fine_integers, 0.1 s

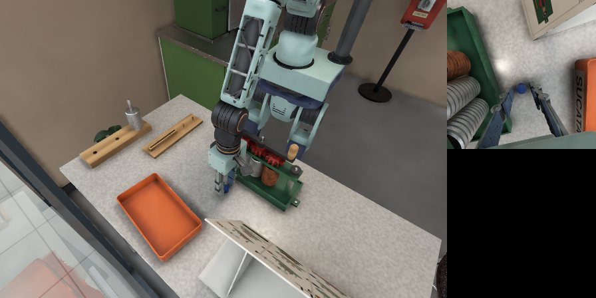R 506 49 32, 1 0 -100, 100 -6 1, 42. Base. Camera 857 280 671, -55 -38 -75, -60 80 2
50601,4888,3207,22790,21564,57,4205,0,0,0

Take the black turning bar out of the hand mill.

50460,4952,6923,22814,21558,49,4806,0,0,0
